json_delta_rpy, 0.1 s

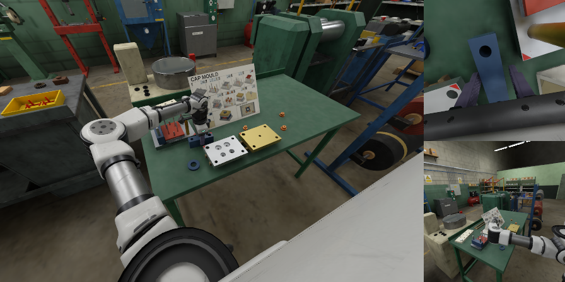R 764 -220 36, 1 1 -100, 99 -10 1, 50. Base. Head -26 47. Camera 242 -35 606, 62 -30 -73, -43 -90 0

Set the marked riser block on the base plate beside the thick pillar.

{"arm": {"grip": 0.09}}
